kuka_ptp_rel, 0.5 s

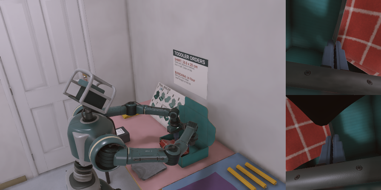R joints 78 21 -79 59 -90 76 -55, 603 -87 72, 6 32 -95, 100 1 6, 3. L joints 83 4 -87 47 82 -84 -44, 599 31 70, 5 -2 -100, -100 -3 -5, 2. Torso joints 361. Base. Camera -164 -1162 1055, 37 83 -41, 90 -44 -8

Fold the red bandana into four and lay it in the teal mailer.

R: PTP_REL {A1 -2.67, A2 0.13, A3 -1.12, A4 -0.18, A5 -5.02, A6 -9.09, A7 -1.83}
R: GRIP(0.0)
L: PTP_REL {A1 -2.40, A2 0.01, A3 -2.09, A4 0.38, A5 -6.25, A6 8.29, A7 1.84}
L: GRIP(0.0)
